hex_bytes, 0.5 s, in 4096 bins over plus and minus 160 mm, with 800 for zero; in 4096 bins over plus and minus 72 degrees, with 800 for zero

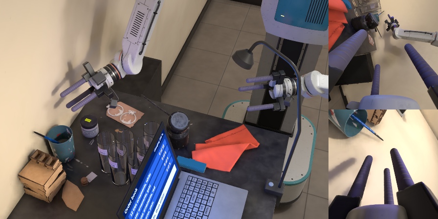R -297 991 985, -76 20 -62, 63 0 -77, 51. L 302 1052 1102, -98 1 -18, -1 -100 0, 100. Camera 1964, 1 72 70, 100 -1 0

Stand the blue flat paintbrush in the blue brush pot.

6E380255E7FA8007FF65E800800800800800800224
